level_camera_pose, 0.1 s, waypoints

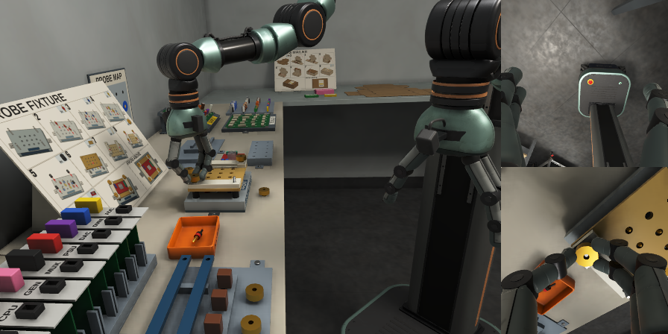R -138 267 693, 0 100 0, 68 0 73, 15, tips 0 -17 145, 12 15 146, -12 16 146. L 249 234 423, 0 100 0, -61 0 79, 126, tips 0 75 145, 12 -74 147, -12 -74 147. Base. Camera 348, -2 35 94, 100 5 0
R465567423500600500568500573015t500500500i500500500m500500500 L562559356500600500439500579126t500500500i500500500m500500500 B500500500

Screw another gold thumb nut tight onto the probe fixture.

R466567423500600500568500573017t500498500i500502500m500502500
